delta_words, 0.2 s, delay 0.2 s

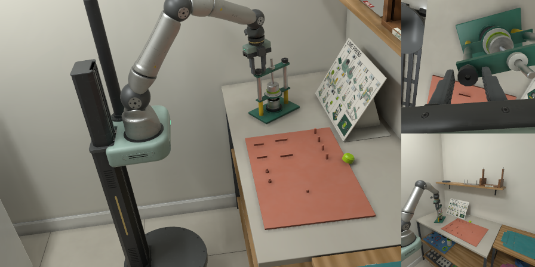R 137 845 1770, 0 100 0, 91 0 41, 40. Base. Camera 1086, -7 54 84, 99 13 0

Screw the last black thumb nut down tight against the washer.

R down 1 ccw 52 B500500500
